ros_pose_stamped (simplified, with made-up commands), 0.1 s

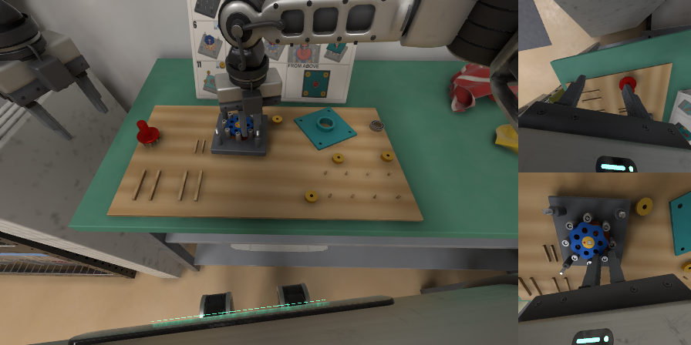R 449 -24 60, 0 0 -100, 10 -99 0, 15. L 438 276 127, 0 1 -100, 85 -53 0, 67. Base. Head -6 56. Camera 111 -8 392, 56 -6 -83, -11 -99 0
right_pose: {position: {x: 0.4487, y: -0.0241, z: 0.0597}, orientation: {x: -0.999, y: -0.051, z: 0.000, w: 0.002}}
right_gripper: {position: 0.0152}
left_pose: {position: {x: 0.4376, y: 0.2764, z: 0.1271}, orientation: {x: -0.875, y: -0.484, z: -0.001, w: 0.002}}
left_gripper: {position: 0.0667}
base: {forward: 0.0000, left: 0.0000, turn_left: 0.000}
head: {pan: -0.106, tilt: 0.977}

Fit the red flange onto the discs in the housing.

right_pose: {position: {x: 0.4487, y: -0.0242, z: 0.0638}, orientation: {x: -0.999, y: -0.051, z: 0.000, w: 0.002}}
right_gripper: {position: 0.0252}
left_pose: {position: {x: 0.4389, y: 0.2743, z: 0.1261}, orientation: {x: -0.875, y: -0.484, z: 0.000, w: 0.001}}
left_gripper: {position: 0.0666}
